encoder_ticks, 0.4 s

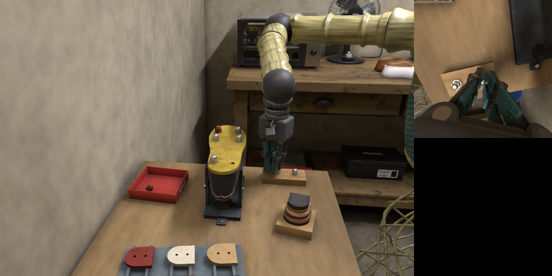R joints 88 30 79 124 82 82 -147, 532 27 49, -1 0 -100, 88 -47 0, 11. Torso joints 635. Camera 547 927 535, 18 -89 -41, -98 -19 -2
3047,2384,2952,3456,2984,2977,374,11,635

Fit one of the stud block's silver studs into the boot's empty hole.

3091,2388,2999,3470,3053,3013,375,0,636
